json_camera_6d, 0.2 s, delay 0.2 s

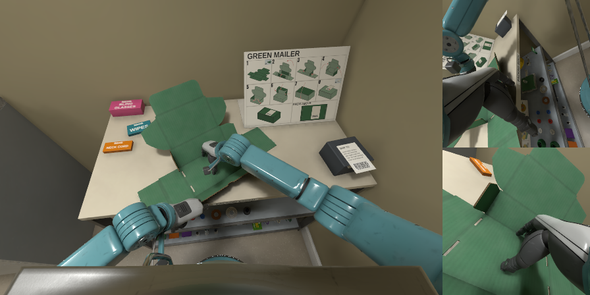R -46 60 702, -12 64 76, -46 -72 52, 47, tips 14 7 126, 15 95 127, 6 44 73. L -92 212 566, -10 49 87, -81 47 -36, 72, tips 16 13 123, 16 -105 124, 6 -44 74. Base. Head 0 54. Camera 624, 0 -58 -81
{"right": {"position": [-0.046, 0.060, 0.702], "rotation": [-0.878, 0.290, -0.381, -0.463, -0.716, 0.523], "gripper": 0.047, "thumb": [0.014, 0.007, 0.126], "index": [0.015, 0.095, 0.127], "middle": [0.006, 0.044, 0.073]}, "left": {"position": [-0.092, 0.212, 0.566], "rotation": [0.578, 0.737, -0.352, -0.811, 0.466, -0.355], "gripper": 0.072, "thumb": [0.016, 0.013, 0.123], "index": [0.016, -0.105, 0.124], "middle": [0.006, -0.044, 0.074]}, "base": [0.000, 0.000, 0.000], "head": [-0.001, 0.950]}

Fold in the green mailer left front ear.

{"right": {"position": [-0.041, 0.074, 0.713], "rotation": [-0.880, 0.288, -0.377, -0.459, -0.721, 0.520], "gripper": 0.056, "thumb": [0.016, -0.002, 0.126], "index": [0.015, 0.096, 0.127], "middle": [0.006, 0.044, 0.069]}, "left": {"position": [-0.107, 0.175, 0.564], "rotation": [0.577, 0.736, -0.354, -0.811, 0.467, -0.353], "gripper": 0.072, "thumb": [0.015, 0.013, 0.123], "index": [0.016, -0.106, 0.124], "middle": [0.006, -0.044, 0.075]}, "base": [0.000, 0.000, 0.000], "head": [-0.002, 0.950]}
